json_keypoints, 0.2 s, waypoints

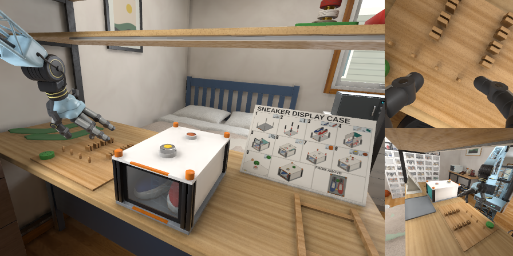R 594 88 130, 39 6 -92, 25 -97 4, 72, tips 0 -48 176, 30 125 157, 0 47 178, -30 125 157. Base. Camera 23 -538 421, 91 26 -31, 29 -96 6
{"arm": {"points": [548.0, 80.8, 240.0, 583.2, 132.5, 127.7, 605.7, 43.3, 131.5], "thumb": [0.0, -48.5, 175.8], "index": [30.3, 124.6, 156.8], "middle": [0.0, 46.9, 177.9], "ring": [-30.3, 124.7, 156.9]}, "base": [0.0, 0.0, 0.000]}

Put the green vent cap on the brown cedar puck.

{"arm": {"points": [541.2, 116.5, 225.7, 577.4, 168.5, 113.9, 598.5, 78.8, 117.0], "thumb": [0.0, -49.1, 176.1], "index": [30.3, 125.2, 156.2], "middle": [0.0, 46.9, 178.0], "ring": [-30.3, 125.1, 157.2]}, "base": [0.1, 0.0, 0.000]}
